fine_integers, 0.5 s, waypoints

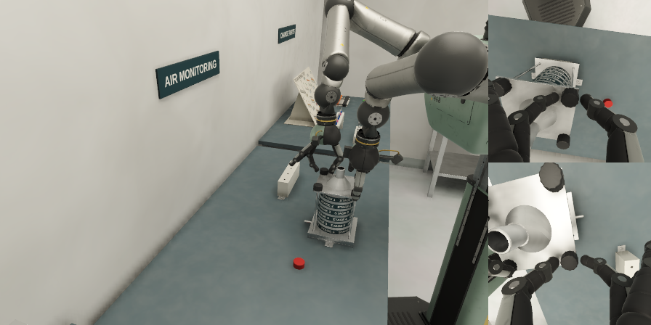R 440 -74 192, -3 8 -100, 87 -48 -7, 30, tips 0 -24 145, 23 101 131, 0 24 146, -23 99 132. L 382 68 190, 2 -8 -100, 35 94 -7, 30, tips 0 25 145, 23 -103 129, 0 -23 147, -23 -101 131. Base. Camera 721 896 681, -2 -90 -43, -100 3 -1
44011,-7441,19173,-26318,-15452,-230,3011,0,-2425,14464,2303,10099,13052,0,2356,14631,-2303,9882,13249,38197,6761,19029,5464,30589,-1204,3040,0,2486,14520,2303,-10252,12931,0,-2324,14679,-2303,-10059,13107,0,0,0

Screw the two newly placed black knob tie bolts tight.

44027,-7499,19254,-26359,-15412,-201,2229,0,-2026,14464,2303,10210,12938,0,1956,14631,-2303,10218,12902,38207,6789,18996,5545,30578,-1204,1961,0,1886,14520,2303,-10149,13040,0,-1824,14679,-2303,-10274,12908,-10,11,7
